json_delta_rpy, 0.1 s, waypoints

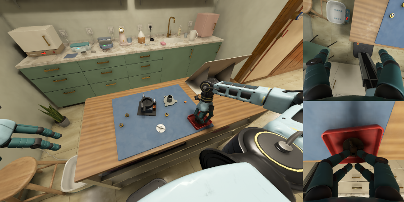R 278 -479 52, -30 7 -95, -20 -98 -1, 14, tips 19 -15 131, 19 15 131, -19 10 130, -19 -10 130. L 352 212 296, 0 0 -100, 0 -100 0, 112, tips 19 66 131, 19 -66 131, -19 -66 131, -19 66 131. Base. Head -28 47. Camera 123 -39 582, 60 -33 -73, -47 -88 0

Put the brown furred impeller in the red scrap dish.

{"right": {"position": {"x": -0.3, "y": 0.0, "z": -3.8}, "rotation": {"roll": -0.1, "pitch": -0.2, "yaw": 0.0}, "grip": 0.00, "thumb": {"thumb_x": 0.0, "thumb_y": 2.5, "thumb_z": -0.6}, "index": {"index_x": 0.0, "index_y": -5.3, "index_z": -1.7}, "middle": {"middle_x": 0.0, "middle_y": -1.6, "middle_z": -0.8}, "ring": {"ring_x": 0.0, "ring_y": 1.0, "ring_z": -0.9}}, "left": {"position": {"x": -0.1, "y": 0.2, "z": 0.0}, "rotation": {"roll": 0.0, "pitch": -0.1, "yaw": 0.0}}, "base": {"forward": -0.3, "left": -0.4, "turn_left": 0.0}, "head": {"pan": 0.2, "tilt": 0.0}}
